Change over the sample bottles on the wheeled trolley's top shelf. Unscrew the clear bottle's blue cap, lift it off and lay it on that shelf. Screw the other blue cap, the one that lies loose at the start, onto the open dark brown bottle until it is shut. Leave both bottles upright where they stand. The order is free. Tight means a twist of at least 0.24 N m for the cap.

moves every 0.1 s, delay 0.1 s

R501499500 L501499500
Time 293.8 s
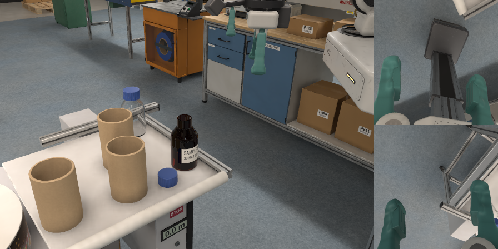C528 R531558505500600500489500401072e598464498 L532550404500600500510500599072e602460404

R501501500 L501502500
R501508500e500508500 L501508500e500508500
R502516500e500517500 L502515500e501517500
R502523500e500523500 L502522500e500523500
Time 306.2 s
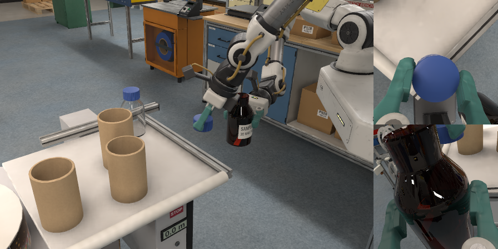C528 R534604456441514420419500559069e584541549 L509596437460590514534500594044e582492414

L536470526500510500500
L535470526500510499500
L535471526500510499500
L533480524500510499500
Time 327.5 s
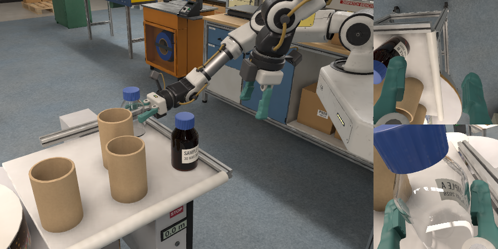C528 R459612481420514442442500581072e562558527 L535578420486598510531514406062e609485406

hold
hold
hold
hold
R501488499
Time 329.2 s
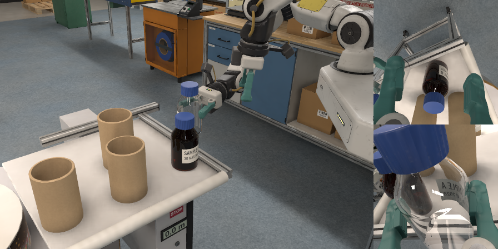C528 R501602467431515429428500569068e578543545 L535580444492600505493504400066e597487409

R551502482500494500500 L502503531499509499500
R550501482500494500500 L502502518500505500500
R548501483500494500500
R540501486499495500500
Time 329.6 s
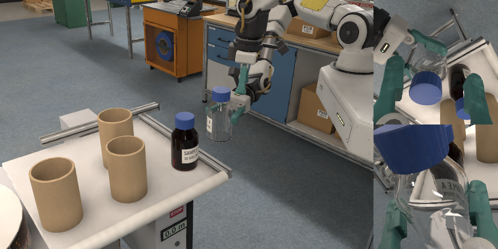C528 R524604460438515423422500563068e583541548 L535582458495600503478502402066e589489412

R531501489499496500500
R518500493
hold
hold
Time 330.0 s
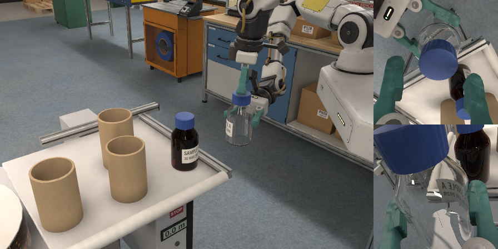C528 R534604457442514420419500559068e585542550 L535582458495600503478502402066e589489412

hold
hold
hold
L501499499
R502499499
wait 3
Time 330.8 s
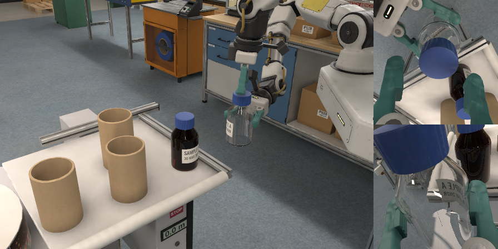C528 R534604456442514420419500559068e585542550 L535582458495600504478502402066e589489412

L502508498499500498500
L502517497498500497500
L501520497497500497500
L501517497498500497500
R501499499 L502510498
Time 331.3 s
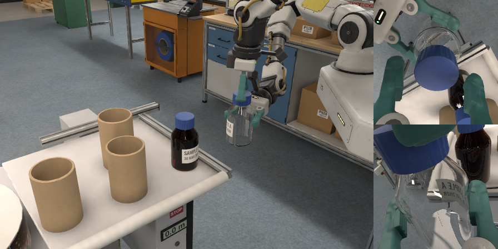C528 R534604456442514420419500559068e585542550 L535587457498600501478500402066e584491413

hold
hold
L501499499500500500469
hold
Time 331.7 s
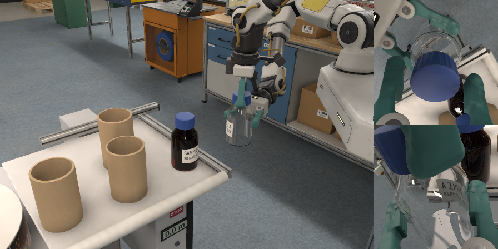C528 R534604456442514420419500559068e585542550 L535590457500600500478500402066e583492414

hold
hold
hold
hold
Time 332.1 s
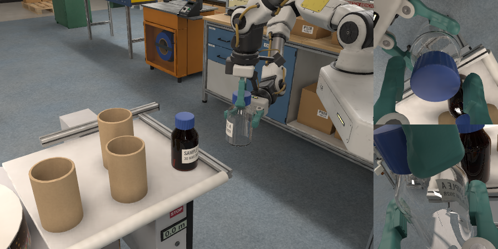C528 R534604456442514420419500559068e585542550 L535590457500600500478500402056e582492414

hold
hold
L501499499500498500500
L501499499500489500500
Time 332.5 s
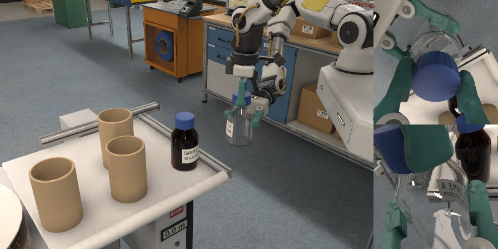C528 R534604456442514420419500559068e585542550 L535590457500600500478500402044e582492414

R501499499 L501499499500477501500
R501499499500502501500 L501499499500461501500
L501499499500449500500
L501499499500444500500
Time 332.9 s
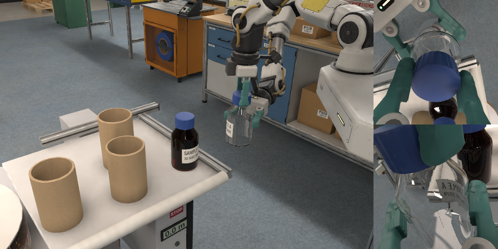C528 R534604456442514420419500558068e585542550 L535590457500600500517500402044e583492414

L501498500500444500500
L501498500500444500500
L501499499501444501500
L501499499501444501500
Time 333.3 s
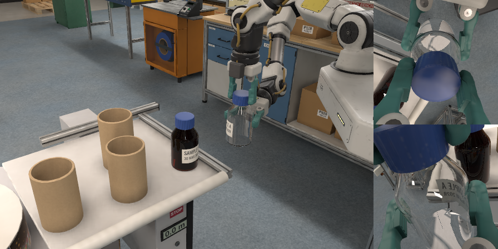C528 R534604456441514420420500559068e585542550 L535590457500600499583499444044e584492417

L501499499500444501500
L501498499500445500500
L501499499501444501500
L501499500500445501500
